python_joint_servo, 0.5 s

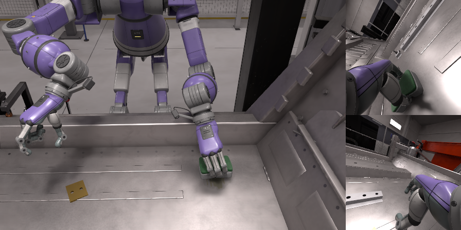R joints 121 32 -85 83 -154 81 -76, 751 -183 450, 40 1 -92, 68 -67 29, 39, tips 15 10 116, 15 84 116, 6 44 74, -10 40 66. L joints 71 15 -13 85 -4 -71 6, 691 266 309, 12 33 -94, -99 0 -13, 42, tips 16 -17 125, 21 -75 125, 4 -74 125, -13 -71 122. Torso joints 193. Camera 1276 127 947, -80 2 -60, 2 100 0
right.servo_j([2.111, 0.550, -1.491, 1.447, -2.682, 1.412, -1.318])
right.gripper.move(0.039)
right.move_thumb(0.015, 0.010, 0.116)
right.move_index(0.015, 0.084, 0.116)
right.move_middle(0.006, 0.044, 0.074)
right.move_ring(-0.010, 0.040, 0.066)
left.servo_j([1.233, 0.264, -0.234, 1.491, -0.071, -1.240, 0.111])
left.gripper.move(0.042)
left.move_thumb(0.016, -0.017, 0.125)
left.move_index(0.021, -0.075, 0.125)
left.move_middle(0.004, -0.074, 0.125)
left.move_ring(-0.013, -0.071, 0.122)
torso.move(0.193)

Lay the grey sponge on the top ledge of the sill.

right.servo_j([2.111, 0.550, -1.491, 1.446, -2.683, 1.412, -1.318])
right.gripper.move(0.040)
right.move_thumb(0.015, 0.009, 0.115)
right.move_index(0.015, 0.084, 0.117)
right.move_middle(0.006, 0.043, 0.074)
left.servo_j([1.470, 0.189, -0.261, 1.073, -0.089, -1.071, 0.104])
left.gripper.move(0.027)
left.move_thumb(0.015, -0.029, 0.123)
left.move_index(0.021, -0.069, 0.124)
left.move_middle(0.004, -0.070, 0.124)
left.move_ring(-0.013, -0.069, 0.122)
